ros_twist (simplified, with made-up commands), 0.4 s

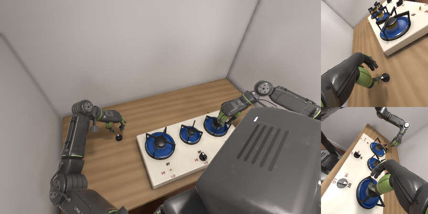R 342 -304 176, 0 1 -100, 17 99 1, 20, tips 15 29 124, 24 64 125, 7 64 125, -10 40 65, -21 39 59. L 544 199 96, 0 0 -100, -9 100 0, 27, tips 15 -26 125, 24 -68 125, 6 -67 125, -10 -40 66, -21 -39 60. Base. Camera 35 184 799, 61 -27 -74, -37 -93 3

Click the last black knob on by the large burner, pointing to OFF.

right_twist: {linear: {x: 0.126, y: 0.026, z: 0.015}, angular: {x: -0.03, y: 0.00, z: -0.21}}
right_gripper: {position: 0.020}
right_thumb: {thumb_x: 0.000, thumb_y: 0.000, thumb_z: 0.000}
right_index: {index_x: 0.000, index_y: 0.000, index_z: 0.000}
right_middle: {middle_x: 0.000, middle_y: 0.000, middle_z: 0.000}
right_ring: {ring_x: 0.000, ring_y: 0.000, ring_z: 0.003}
right_little: {little_x: 0.000, little_y: 0.000, little_z: 0.000}
left_twist: {linear: {x: 0.007, y: 0.006, z: -0.073}, angular: {x: -0.02, y: -0.01, z: -0.16}}
left_gripper: {position: 0.027}
left_thumb: {thumb_x: 0.000, thumb_y: 0.000, thumb_z: 0.000}
left_index: {index_x: 0.000, index_y: 0.000, index_z: 0.000}
left_middle: {middle_x: 0.000, middle_y: 0.000, middle_z: 0.000}
left_ring: {ring_x: 0.000, ring_y: 0.000, ring_z: 0.000}
left_little: {little_x: 0.000, little_y: 0.000, little_z: 0.000}
cmd_vel: {linear: {x: 0.000, y: 0.000}, angular: {z: 0.000}}
